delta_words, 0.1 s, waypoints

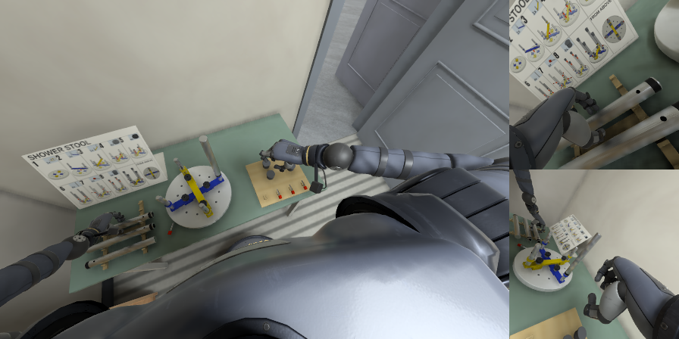R 54 517 296, -37 91 16, -84 -41 36, 14, tips 17 26 106, 17 67 107, 6 44 74, -10 40 66, -22 39 59. L -600 789 137, 0 100 0, 37 0 -93, 37, tips 15 -21 124, 23 -72 125, 6 -73 126, -10 -40 66, -22 -39 59. Base. Head -20 62. Camera 820, 0 88 47, 100 0 0

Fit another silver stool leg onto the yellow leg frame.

R right 0 tipaway 0 open 1t500500500i499500501m500500500r500500499l500500499 L right 0 tipaway 0 open 1t500500500m500501499r500500499l500500500 B500500500 E501500
